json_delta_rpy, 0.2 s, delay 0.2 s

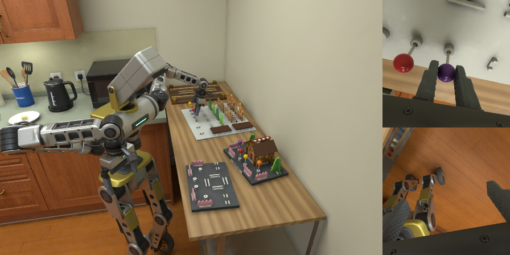R 288 -319 302, 0 0 -100, 0 -100 0, 110. L 61 602 73, -18 -17 -97, 70 -71 0, 23. Base. Camera 851 -803 914, -44 74 -51, 87 49 -3

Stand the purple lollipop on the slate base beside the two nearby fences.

{"left": {"position": {"x": 10.2, "y": -18.2, "z": 8.8}, "rotation": {"roll": 0.0, "pitch": 0.0, "yaw": -0.2}, "grip": 0.18}}
